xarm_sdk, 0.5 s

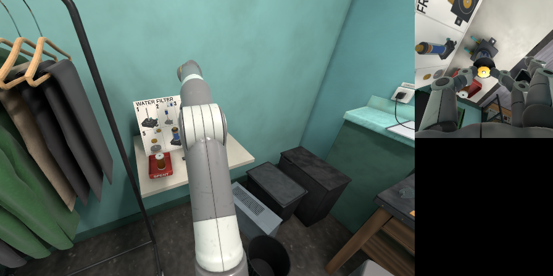R 605 -319 160, 0 0 -100, -96 -27 0, 24, tips 0 -25 176, 30 95 176, 0 22 178, -30 100 174. Base. Head -41 33. Camera 8 99 601, 63 -54 -55, -65 -76 0
arm.set_servo_cartesian([605.1, -318.6, 159.6, -179.9, 0.2, -74.3])
arm.set_gripper_position(134)
arm.move_thumb(0.0, -25.0, 175.8)
arm.move_index(30.3, 95.0, 175.9)
arm.move_middle(0.0, 22.3, 177.7)
arm.move_ring(-30.3, 100.3, 174.4)
base.move(0.0, 0.0, 0.0)
head.move(-40.6, 33.5)

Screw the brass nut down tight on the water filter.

arm.set_servo_cartesian([604.7, -319.2, 160.5, -180.0, 0.2, -123.1])
arm.set_gripper_position(55)
arm.move_thumb(0.0, -22.9, 174.8)
arm.move_index(30.3, 94.8, 176.0)
arm.move_middle(0.0, 20.4, 176.8)
arm.move_ring(-30.3, 99.3, 174.3)
head.move(-40.5, 33.5)
